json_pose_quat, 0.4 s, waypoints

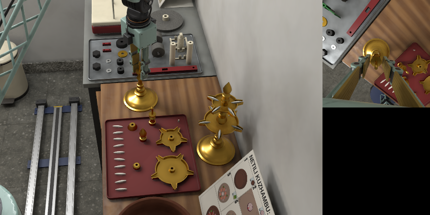R 665 -529 172, 0 0 -100, -83 -56 0, 42. Camera -563 -461 1283, 67 -9 -74, -11 -99 2
{"arm": {"position": [0.665, -0.529, 0.172], "rotation": [0.000, 0.883, -0.470, 0.002], "gripper": 0.042}}

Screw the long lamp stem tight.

{"arm": {"position": [0.665, -0.529, 0.171], "rotation": [0.001, 0.987, -0.160, 0.001]}}
